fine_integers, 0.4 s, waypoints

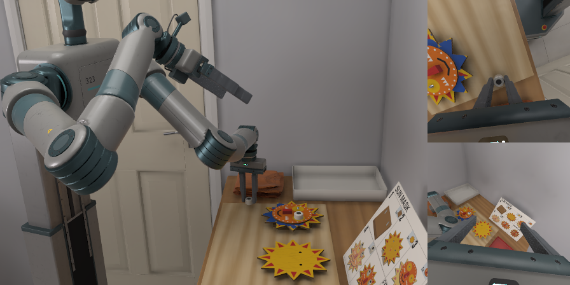R 551 -60 590, 57 53 -63, 74 -67 12, 128. L 395 453 47, 0 0 -100, -100 -1 0, 31. Base. Camera 968 -1095 861, -39 86 -33, 92 40 -5
55067,-6029,58971,-23680,-11308,-12046,12800,39541,45261,4691,22298,-22085,-24,3117,0,0,0

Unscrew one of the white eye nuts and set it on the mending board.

55139,-6023,58941,-23686,-11316,-12056,12800,39554,45256,2658,21614,-22754,-16,2414,-6,10,2
